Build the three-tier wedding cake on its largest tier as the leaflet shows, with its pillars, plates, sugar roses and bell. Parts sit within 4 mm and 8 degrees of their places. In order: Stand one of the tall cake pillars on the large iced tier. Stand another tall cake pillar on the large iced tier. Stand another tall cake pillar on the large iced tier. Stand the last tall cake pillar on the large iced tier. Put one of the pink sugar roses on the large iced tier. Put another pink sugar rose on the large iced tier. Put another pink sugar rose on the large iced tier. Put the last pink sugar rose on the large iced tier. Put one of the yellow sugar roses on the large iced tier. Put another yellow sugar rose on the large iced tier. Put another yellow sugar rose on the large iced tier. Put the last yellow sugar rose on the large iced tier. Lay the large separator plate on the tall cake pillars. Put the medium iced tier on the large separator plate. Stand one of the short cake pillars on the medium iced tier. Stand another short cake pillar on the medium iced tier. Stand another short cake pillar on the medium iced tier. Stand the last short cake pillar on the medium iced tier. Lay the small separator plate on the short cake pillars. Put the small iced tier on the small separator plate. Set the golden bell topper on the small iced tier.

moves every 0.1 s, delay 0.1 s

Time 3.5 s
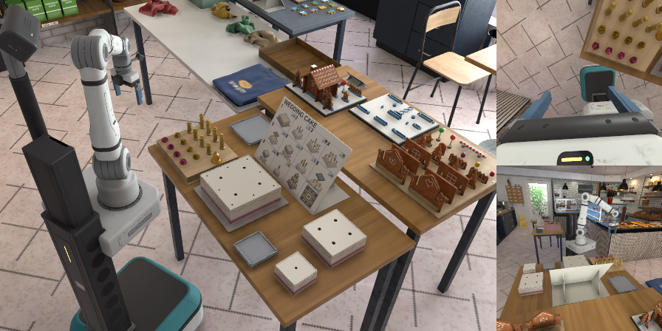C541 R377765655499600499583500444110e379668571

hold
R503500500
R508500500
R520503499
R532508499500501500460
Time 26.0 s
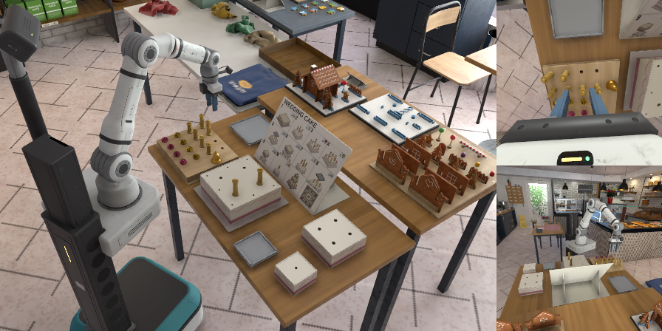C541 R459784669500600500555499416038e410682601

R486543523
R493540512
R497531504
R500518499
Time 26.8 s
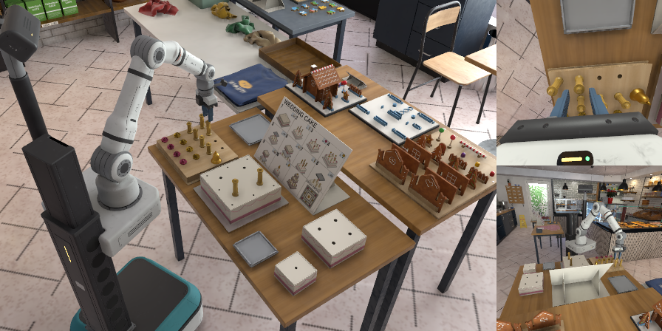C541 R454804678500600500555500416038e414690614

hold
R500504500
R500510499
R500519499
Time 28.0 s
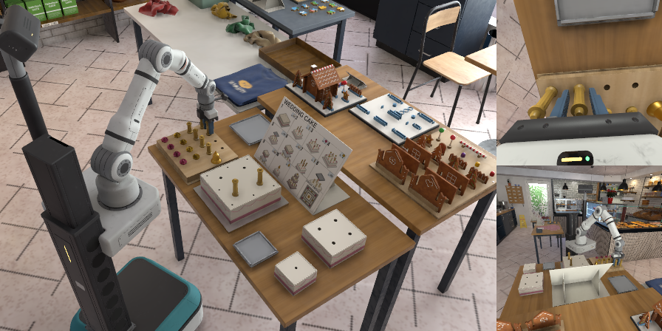C541 R454821677500600500555500416038e418698621

R500499500500500500462
hold
R500500500
hold
hold
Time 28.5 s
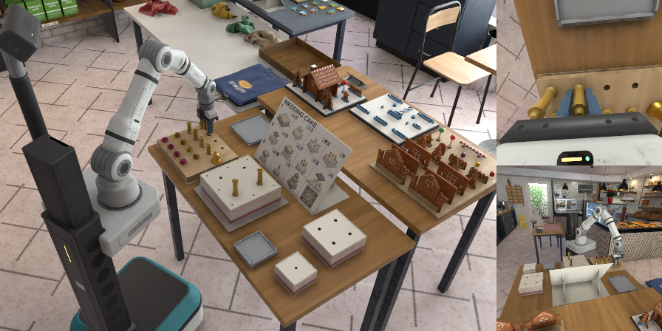C541 R454821677500600500555500416024e418698621

hold
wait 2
R500493499
R500485499
R500473500
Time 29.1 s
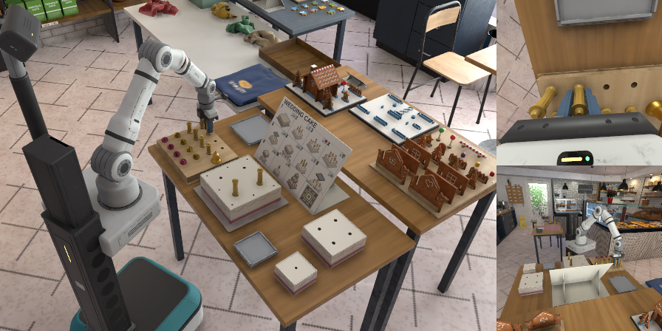C541 R454820677500600500555500416023e418697621

R500466499
R502466491
R504470480
R507473466
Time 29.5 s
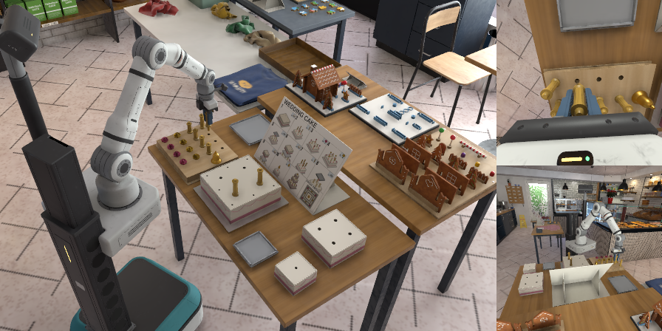C541 R455807675501600500555500416023e415691615

R509475455
R510477449
R511479447
R511482447
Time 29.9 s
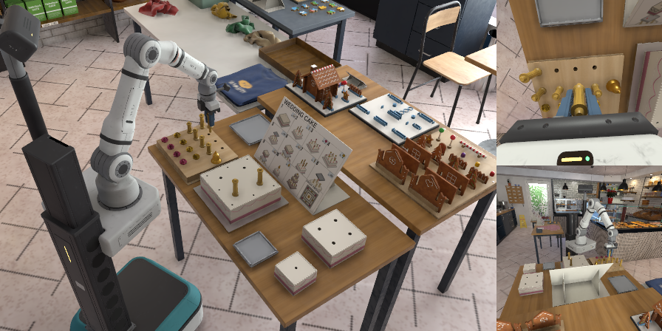C541 R459797656500600501555501416023e412682601

R511483447
R511483446
R511484446
R511485446
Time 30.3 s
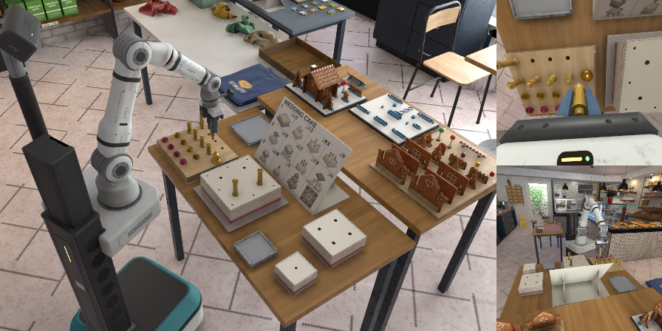C541 R463789634500600501555501416023e407675586

R511486446
R511487445
R511488445498500500500
R512489445
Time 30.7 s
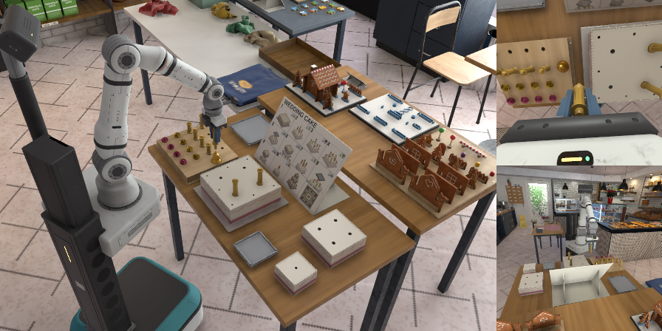C541 R467784611500600501555501416023e402671574

R511493447
R510500454
R508507465
R504515481
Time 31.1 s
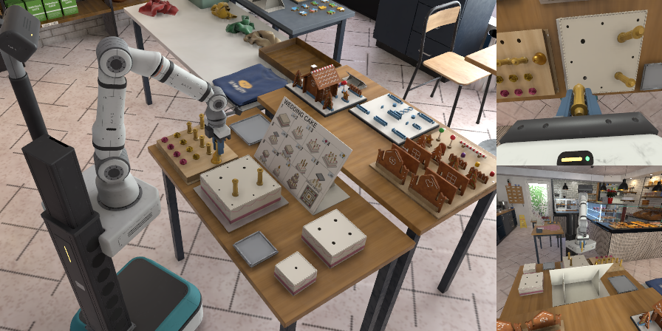C541 R471782591500600501555500416023e398670567

R502519493
R501515500
R500508500
hold
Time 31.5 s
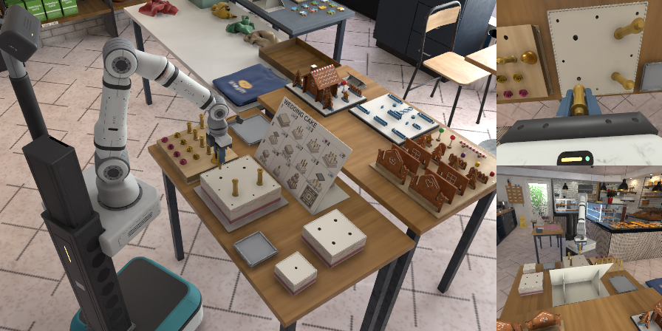C541 R472788588500600500555500416023e402671567

hold
hold
R501505500
R500511500
R500517500
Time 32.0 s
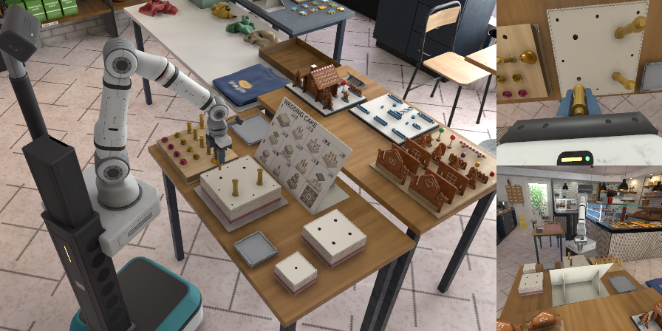C541 R472789588500600500555500416023e403671568

R499520500
R499520500
R500518500
R500518500
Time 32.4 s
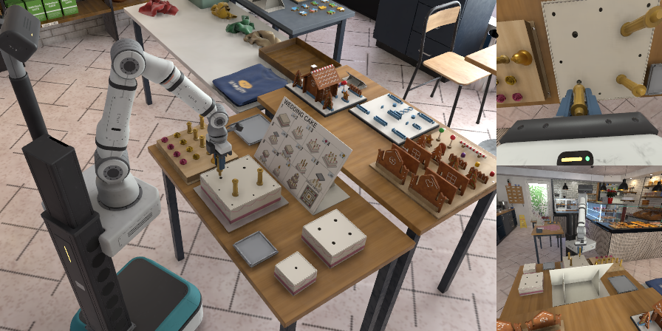C541 R472797588500600500555500416023e409673569

R500518500
R500517500
R500513499
R500507499
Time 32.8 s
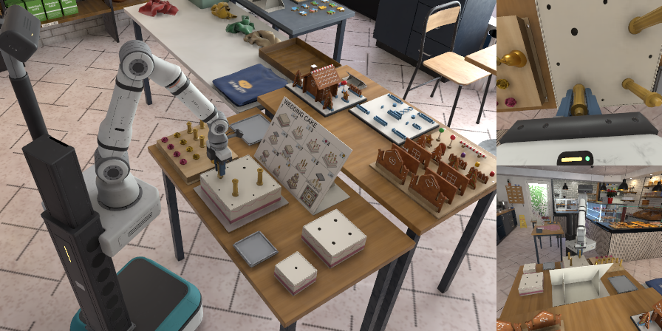C541 R472805588500600500555500416023e414675571

hold
hold
R500500500500500501515
hold
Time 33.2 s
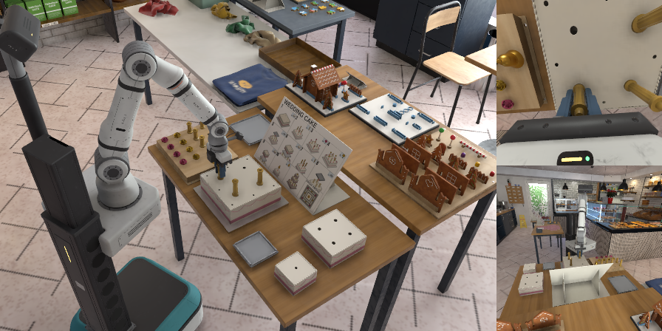C541 R472806588500600500555500416023e416675571

R500500500500500500500
hold
hold
hold
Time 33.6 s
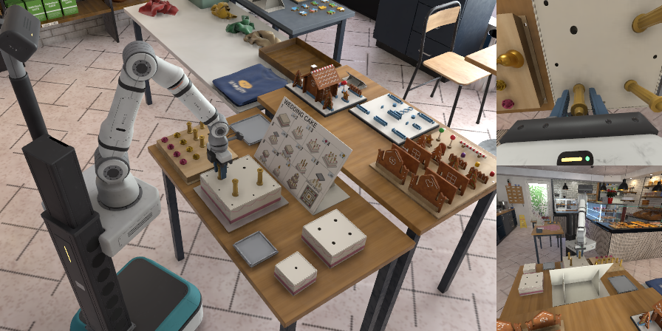C541 R472806588500600500555500416038e416675571

R500496500
R500490500
R500478500
R500465500
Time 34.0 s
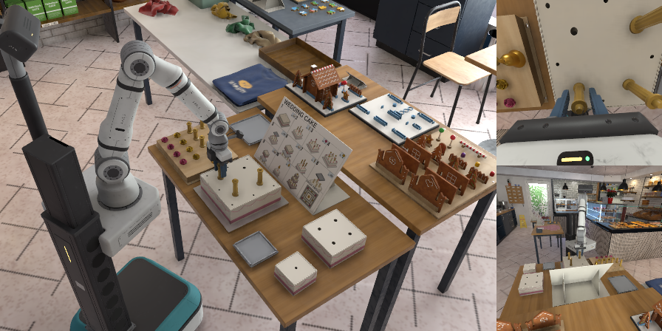C541 R472804588500600500555500416038e415675571

R499455502
R498450506
R495456518
R492468533
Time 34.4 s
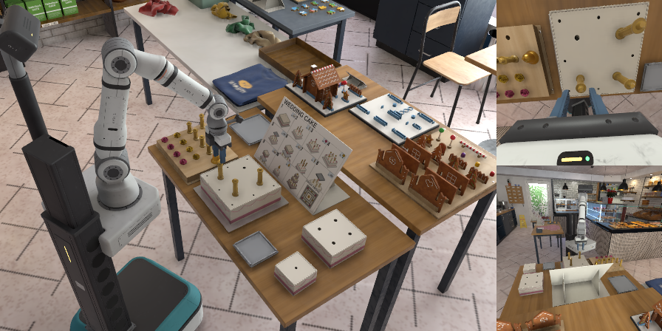C541 R472785589500600500555500416038e402671568

R489484545
R487497551
R487506553
R486511554
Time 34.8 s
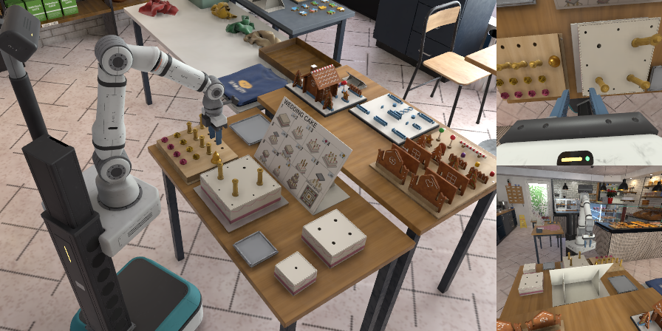C541 R467779608500600499555499416038e398670570

R486513555
R486513554
R486513554
R486513554
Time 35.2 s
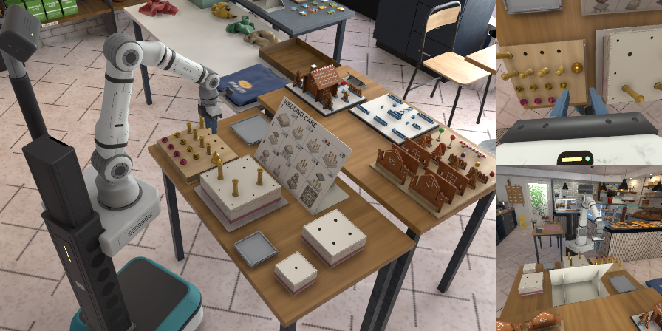C541 R461784630500600499555499416038e402672579

R486513554
R486513554
R486514554
R486514554
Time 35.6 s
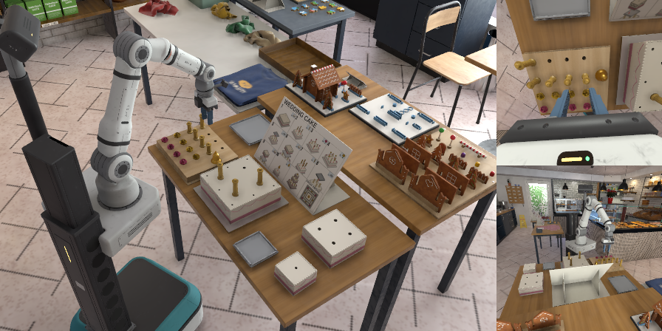C541 R455789653500600499555499416038e406677592

R486514554501500500500
R486514554
R487514552
R488514549
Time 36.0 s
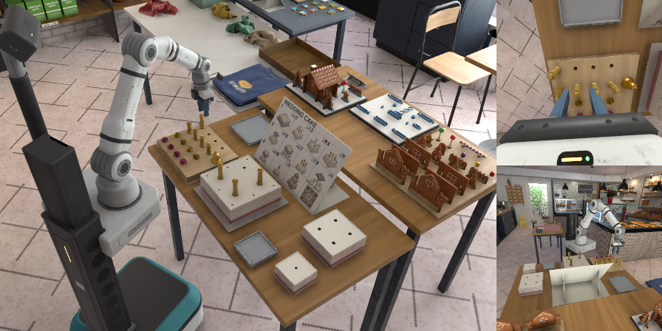C541 R450794675500600499555499416038e409684607

R490512539
R494510526
R497510513
R499514505
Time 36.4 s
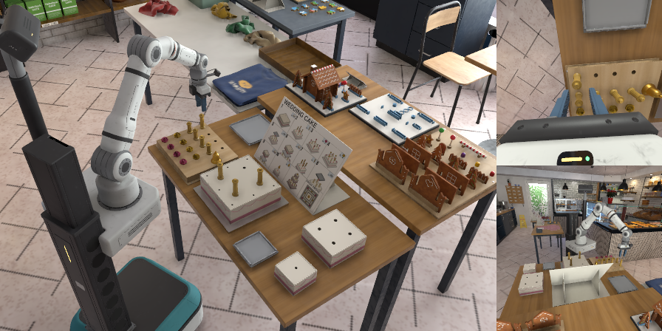C541 R446799689500600499555499416038e410692618

R499515501501500500500
R500510500
R500504499
hold
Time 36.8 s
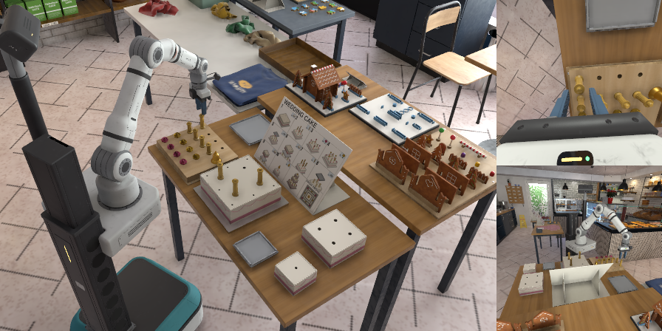C541 R446803690500600500555500416038e411694621

hold
hold
R500504499
R500510499
R500520499
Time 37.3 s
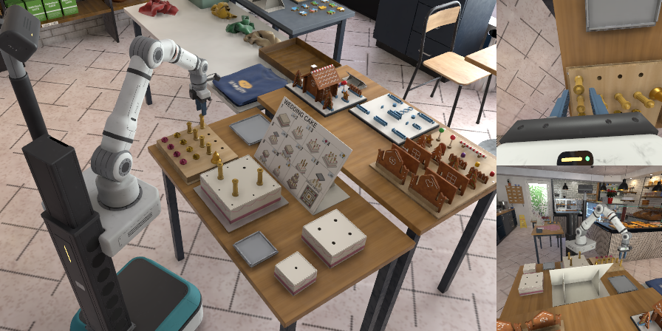C541 R446805690500600500555500416038e411694621

R500527500
R500530500
R500529499
R500522499
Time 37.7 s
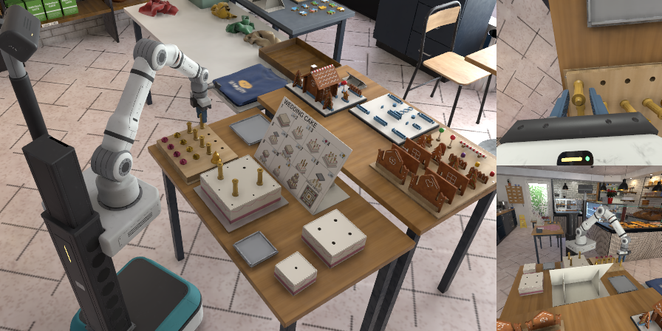C541 R446816690500600500555500416038e413698625

R500514499
R500507500
hold
hold
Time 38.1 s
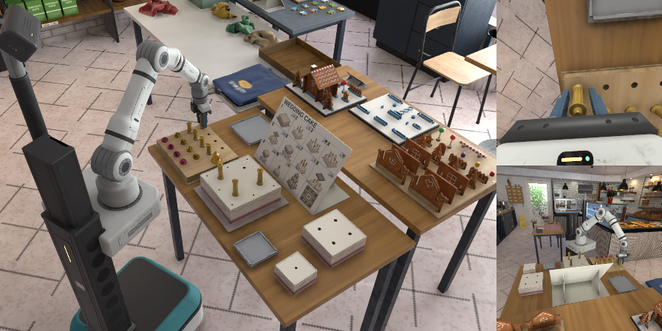C541 R446822690500600500555500416038e414701627

R499499500500500500462
hold
hold
hold
